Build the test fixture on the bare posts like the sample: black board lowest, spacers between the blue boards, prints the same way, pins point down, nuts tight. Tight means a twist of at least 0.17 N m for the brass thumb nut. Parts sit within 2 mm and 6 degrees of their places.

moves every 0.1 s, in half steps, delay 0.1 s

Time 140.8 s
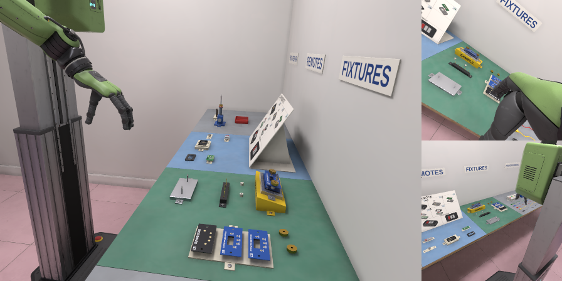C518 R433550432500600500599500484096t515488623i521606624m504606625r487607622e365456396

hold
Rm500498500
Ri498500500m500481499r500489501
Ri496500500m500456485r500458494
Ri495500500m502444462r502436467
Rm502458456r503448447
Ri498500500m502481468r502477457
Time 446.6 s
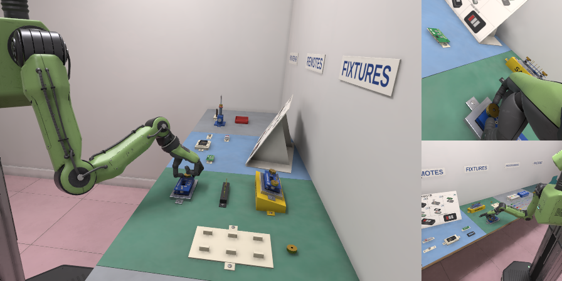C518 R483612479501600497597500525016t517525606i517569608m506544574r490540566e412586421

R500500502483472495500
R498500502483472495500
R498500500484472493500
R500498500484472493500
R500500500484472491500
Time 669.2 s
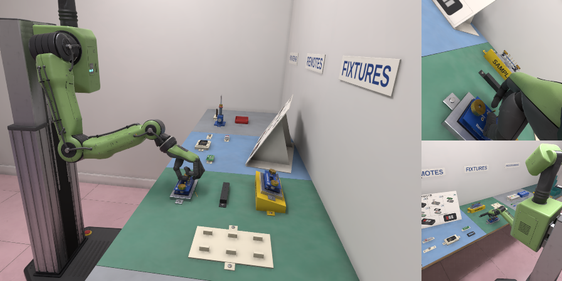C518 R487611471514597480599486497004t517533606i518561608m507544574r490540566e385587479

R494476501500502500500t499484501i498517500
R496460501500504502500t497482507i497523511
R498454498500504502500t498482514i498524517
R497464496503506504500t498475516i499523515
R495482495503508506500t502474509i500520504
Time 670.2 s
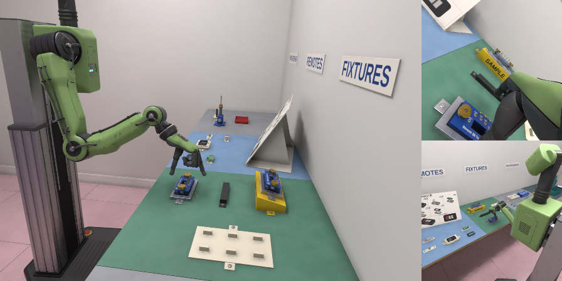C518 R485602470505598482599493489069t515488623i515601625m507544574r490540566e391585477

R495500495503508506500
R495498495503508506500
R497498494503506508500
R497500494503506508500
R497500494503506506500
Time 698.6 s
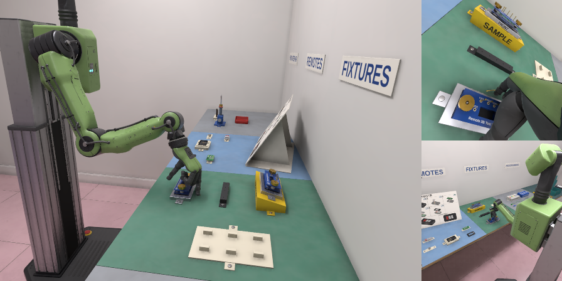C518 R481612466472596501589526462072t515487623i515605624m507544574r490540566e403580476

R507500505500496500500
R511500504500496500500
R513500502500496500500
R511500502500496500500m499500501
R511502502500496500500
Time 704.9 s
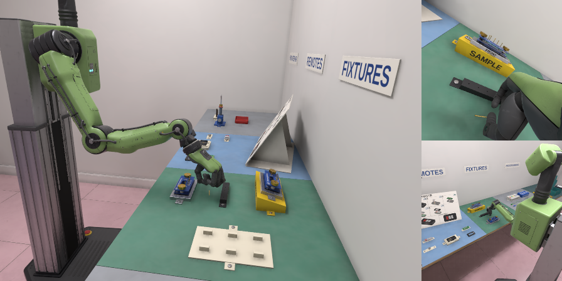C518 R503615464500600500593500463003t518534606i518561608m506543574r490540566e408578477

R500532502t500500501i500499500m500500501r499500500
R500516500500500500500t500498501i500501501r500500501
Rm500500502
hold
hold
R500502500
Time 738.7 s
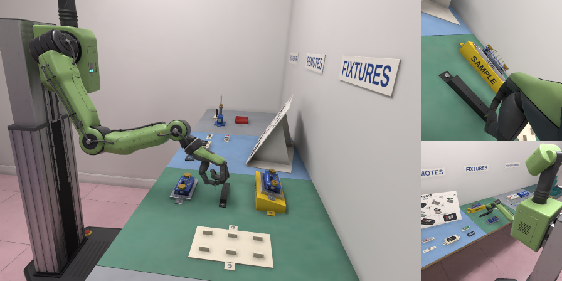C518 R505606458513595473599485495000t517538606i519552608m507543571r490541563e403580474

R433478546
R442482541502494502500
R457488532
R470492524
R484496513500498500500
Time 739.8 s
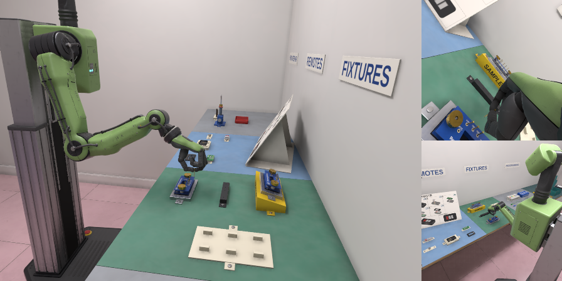C518 R490601468514596475599485499000t517538606i519552608m507543571r490541563e391585477

R458504528516510499500
R465512522514508500500
R480524514
R493530505
R500522502
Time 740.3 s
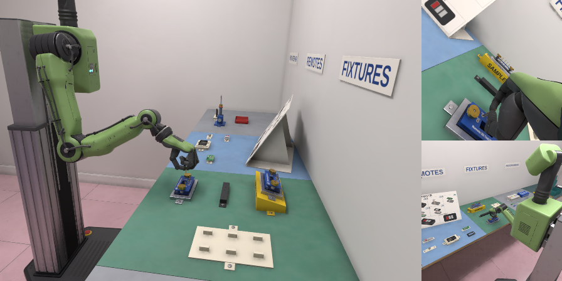C518 R483604474513598484599485492000t517538606i519552608m507543571r490541563e384588479

hold
hold
hold
R498502500500500498500
R498504500
hold
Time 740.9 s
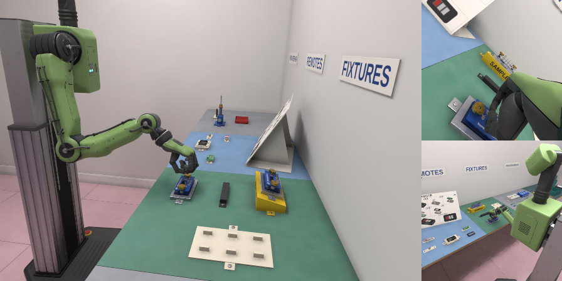C518 R483607474514598484598485492000t517538606i519552608m507543571r490541563e382588479

hold
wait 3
R500502500500498500500
R500504500
R500506500
R500506500
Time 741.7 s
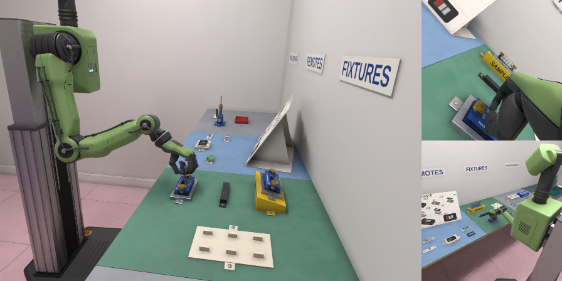C518 R482607474514598484598484492000t517538606i519552608m507543571r490541563e382588479

hold
hold
hold
R500504500498498500500
R502508500
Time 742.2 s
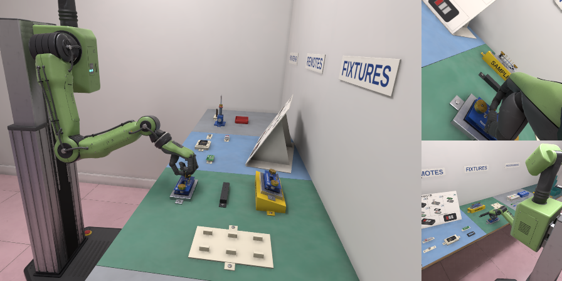C518 R483608474514598484599484493000t517538606i519552608m507543571r490541563e382588479

R500512500498498502500
R500510500498498500500
R500506500498498500500
R500502500
hold
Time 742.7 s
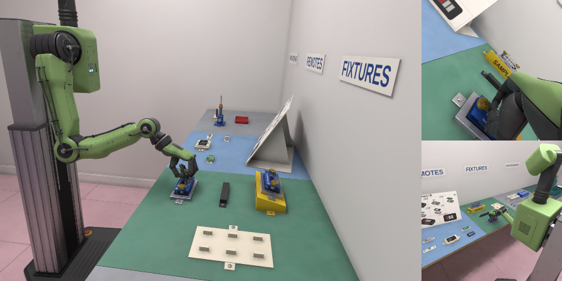C518 R483610474514598483599485495000t517538606i519552608m507543571r490541563e382588480

hold
hold
Rt501500500i500499500
Rt500498500i500502500
Rt500497500i500503500
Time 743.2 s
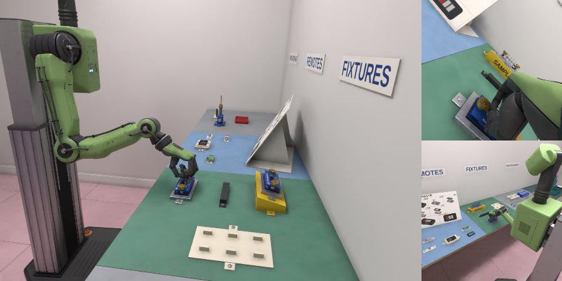C518 R483610474514598483599485495000t518537606i519552608m507543571r490541563e382588480

Rt500495501i500505500
Rt500495501i499509500m500500501r500500501
Rt500498500i499507500m500500502r500499502
Ri499504500
Rm500500502
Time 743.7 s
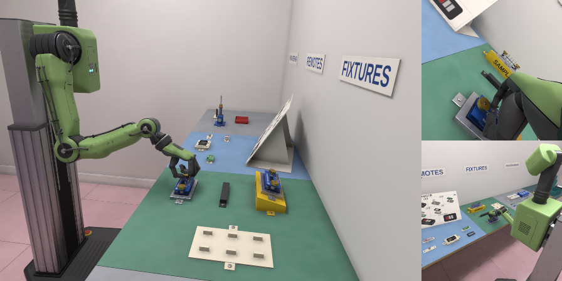C518 R483610474514598483599485495004t517533606i518561608m507543574r490540565e382588480

Rr500500501
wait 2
R498488500
R495478497500502500500
R497476482504512499500
R500484464510522498500
R503492449513530496500
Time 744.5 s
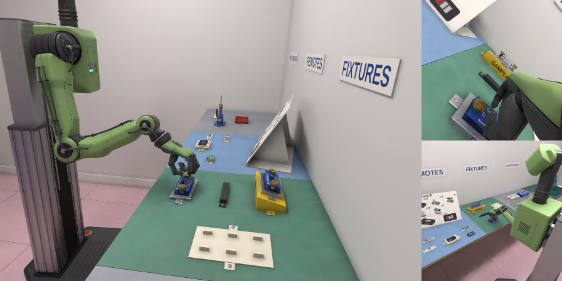C518 R482607472513598483599485492004t517533606i518561608m507543574r490540566e382588478

R504498442513532496500
R502502445513532496500
R502502451511528496500
R501500461510522496500
R501500471506516497500
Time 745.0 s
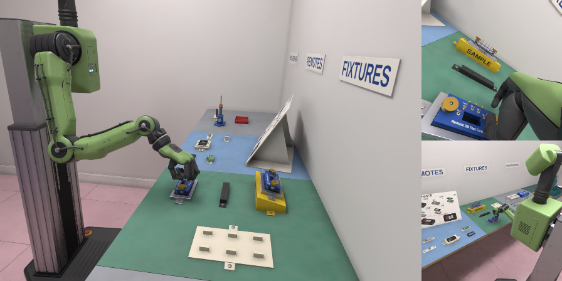C518 R483607459514599492591484462004t517533606i518561608m507543574r490540566e383584467

hold
R499500494
R500500498500500500500
hold
R500496500500502502500t500495501i499504500
R500484500503508506500t499488501i498513500
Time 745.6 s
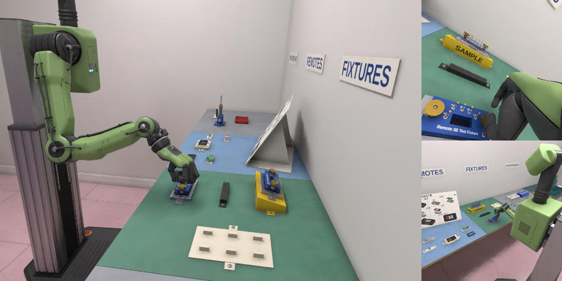C518 R483607456514599493589484457004t517533606i518561608m507543574r490540566e383584466

R500470502506514511500t498486501i498515500
R495450505509520517500
R487438508511522518500t499494500
R472436513509518515500
R459444519504510510500
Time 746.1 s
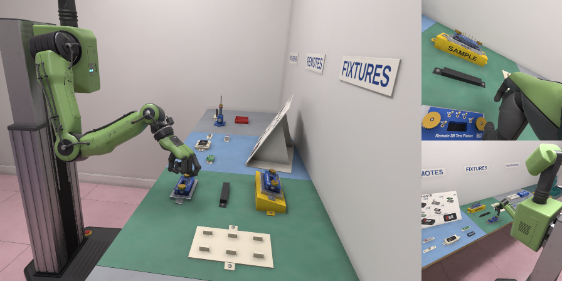C518 R481596457502600499583498444027t515518607i516577608m507543574r490540566e393581466

R457456520501504504500
R468470516
R483486509
R494496503
hold
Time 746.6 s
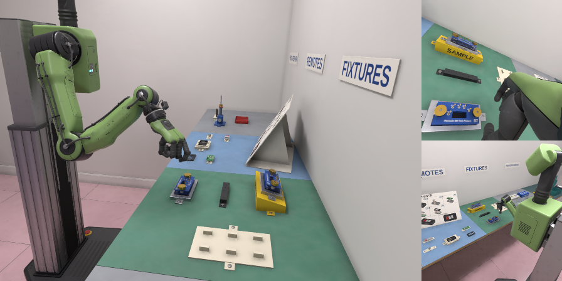C518 R473588461500600500581500442028t516517607i516577608m507543574r490540566e392581465

hold
hold
hold
hold
hold
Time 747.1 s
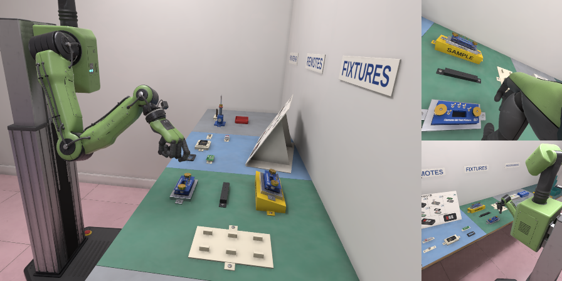C518 R473588461499600500581501442028t516517607i516577608m507543574r490540566e392581465

hold
hold
hold
hold
hold
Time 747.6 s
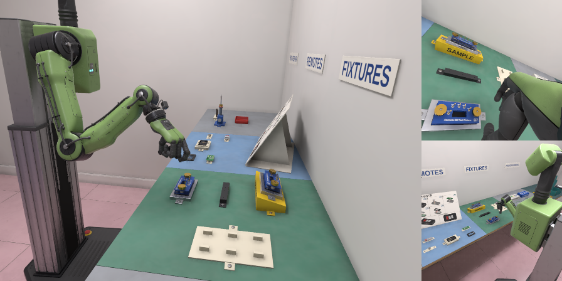C518 R473588461499600500581501442028t516517607i516577608m507543574r490540566e392581465

done
